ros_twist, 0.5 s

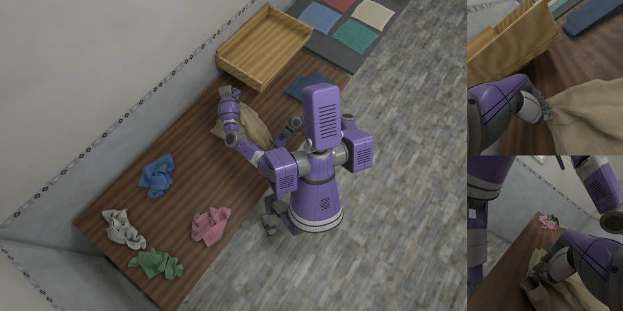R 277 69 52, -20 29 -93, -46 81 36, 0, tips 13 37 124, 22 50 126, 1 51 127, -12 47 122. L 667 206 96, -5 6 -100, -71 70 8, 0, tips 17 -38 125, 21 -51 126, 8 -50 127, -13 -47 122. Base. Camera -313 544 1583, 39 -14 -91, -29 -96 2

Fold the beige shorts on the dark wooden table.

right_twist: {linear: {x: 0.000, y: -0.001, z: -0.002}, angular: {x: 0.02, y: 0.01, z: 0.00}}
right_gripper: {position: 0.000}
right_thumb: {thumb_x: 0.000, thumb_y: 0.000, thumb_z: 0.000}
right_index: {index_x: 0.000, index_y: 0.000, index_z: 0.000}
right_middle: {middle_x: 0.000, middle_y: 0.000, middle_z: 0.000}
right_ring: {ring_x: 0.000, ring_y: 0.000, ring_z: 0.000}
left_twist: {linear: {x: 0.006, y: -0.008, z: -0.012}, angular: {x: 0.01, y: 0.00, z: 0.00}}
left_gripper: {position: 0.000}
left_thumb: {thumb_x: 0.000, thumb_y: 0.000, thumb_z: 0.000}
left_index: {index_x: 0.000, index_y: 0.000, index_z: 0.000}
left_middle: {middle_x: 0.000, middle_y: 0.000, middle_z: 0.000}
left_ring: {ring_x: 0.000, ring_y: 0.000, ring_z: 0.000}
cmd_vel: {linear: {x: 0.000, y: 0.000}, angular: {z: 0.000}}
